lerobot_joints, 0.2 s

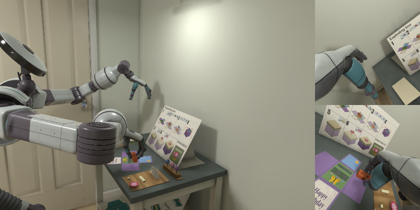R joints 122 50 -97 130 44 -82 91, 657 -120 874, 5 1 -100, 99 -10 4, 18, tips 22 37 153, 34 76 154, 10 76 155. L joints 107 54 -46 95 62 -90 30, 834 370 1098, 0 0 -100, -100 0 0, 119, tips 22 14 152, 30 -130 154, 6 -130 154. Torso joints 347. Base. Camera 351 -1244 1400, 35 91 -21, 93 -36 2
{"right_j1.pos": 121.5, "right_j2.pos": 50.4, "right_j3.pos": -97.2, "right_j4.pos": 130.2, "right_j5.pos": 44.1, "right_j6.pos": -82.4, "right_j7.pos": 90.8, "right_grip.pos": 15, "right_thumb_x.pos": 21.8, "right_thumb_y.pos": 37.4, "right_thumb_z.pos": 153.0, "right_index_x.pos": 33.8, "right_index_y.pos": 76.2, "right_index_z.pos": 153.8, "right_middle_x.pos": 9.5, "right_middle_y.pos": 75.8, "right_middle_z.pos": 154.6, "left_j1.pos": 107.4, "left_j2.pos": 53.6, "left_j3.pos": -46.2, "left_j4.pos": 94.7, "left_j5.pos": 61.7, "left_j6.pos": -89.8, "left_j7.pos": 29.6, "left_grip.pos": 100, "left_thumb_x.pos": 21.6, "left_thumb_y.pos": 13.6, "left_thumb_z.pos": 151.9, "left_index_x.pos": 29.9, "left_index_y.pos": -129.6, "left_index_z.pos": 153.6, "left_middle_x.pos": 5.8, "left_middle_y.pos": -130.2, "left_middle_z.pos": 154.5, "t1.pos": 347.4, "forward.pos": 0.0, "left.pos": 0.0, "turn_left.pos": 0.0}

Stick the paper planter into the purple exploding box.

{"right_j1.pos": 121.1, "right_j2.pos": 42.6, "right_j3.pos": -96.6, "right_j4.pos": 128.4, "right_j5.pos": 44.6, "right_j6.pos": -89.7, "right_j7.pos": 98.4, "right_grip.pos": 3, "right_thumb_x.pos": 23.4, "right_thumb_y.pos": 54.9, "right_thumb_z.pos": 148.0, "right_index_x.pos": 32.6, "right_index_y.pos": 68.8, "right_index_z.pos": 151.4, "right_middle_x.pos": 8.2, "right_middle_y.pos": 67.0, "right_middle_z.pos": 151.4, "left_j1.pos": 107.4, "left_j2.pos": 53.6, "left_j3.pos": -46.2, "left_j4.pos": 94.8, "left_j5.pos": 61.7, "left_j6.pos": -89.8, "left_j7.pos": 29.6, "left_grip.pos": 100, "left_thumb_x.pos": 21.6, "left_thumb_y.pos": 13.5, "left_thumb_z.pos": 151.9, "left_index_x.pos": 29.9, "left_index_y.pos": -129.6, "left_index_z.pos": 153.6, "left_middle_x.pos": 5.8, "left_middle_y.pos": -130.2, "left_middle_z.pos": 154.5, "t1.pos": 347.1, "forward.pos": 0.0, "left.pos": 0.1, "turn_left.pos": 0.0}
